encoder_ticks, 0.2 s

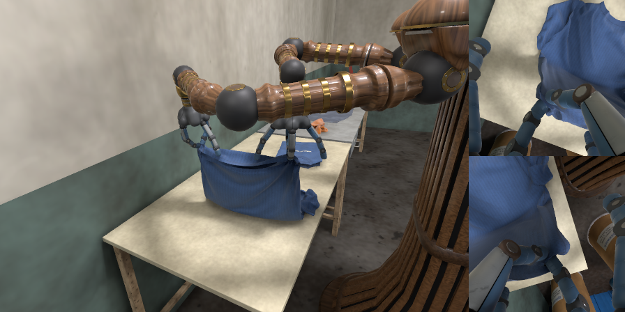R joints 6 98 -95 116 95 -82 0, 432 156 1120, 0 0 -100, -33 94 0, 0, tips 0 -11 175, 116 0 177, 1 8 173, -116 0 177. L joints 33 84 -82 77 89 -90 113, 812 153 1119, 0 -17 -99, -35 -92 16, 0, tips 0 10 175, 116 0 176, 0 -9 173, -115 0 177. Torso joints 423. Base. Camera 219 1002 1492, 42 -82 -39, -90 -43 -6
2114,3162,966,3373,3124,1116,2053,0,0,-11,175,116,0,177,1,8,173,-116,0,177,2424,3003,1119,2922,3061,1027,3330,0,0,10,175,116,0,176,0,-9,173,-115,0,177,423,0,0,2048

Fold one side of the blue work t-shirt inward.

2116,3162,967,3375,3124,1116,2053,0,0,7,163,116,0,176,0,-15,155,-115,0,177,2423,3003,1119,2920,3061,1027,3330,0,0,-7,163,116,0,176,0,15,155,-116,0,177,423,0,0,2048
